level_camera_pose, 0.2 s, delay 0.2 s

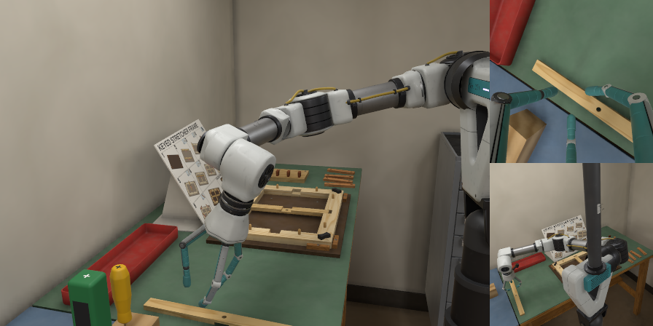R -98 491 797, -35 93 13, 87 37 -31, 52, tips 0 -32 200, 28 16 199, -28 16 200. Base. Camera 556, -1 27 96, 100 2 0
R475623449465593513587537469052t500500500i500500500m500500500 B500500500

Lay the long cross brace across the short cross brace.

R475626449465593513587537469052m500501500
